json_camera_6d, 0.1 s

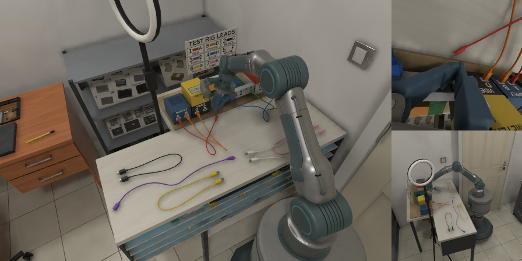R 98 -112 1219, -19 68 71, -89 19 -42, 0. Base. Camera 873, -6 -68 -73
{"arm": {"position": [0.098, -0.112, 1.219], "rotation": [0.416, 0.713, -0.565, -0.889, 0.190, -0.416], "gripper": 0.000}, "base": [0.000, 0.000, 0.000]}

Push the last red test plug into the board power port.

{"arm": {"position": [0.102, -0.113, 1.210], "rotation": [0.416, 0.712, -0.566, -0.889, 0.189, -0.416], "gripper": 0.018}, "base": [0.000, 0.000, 0.000]}
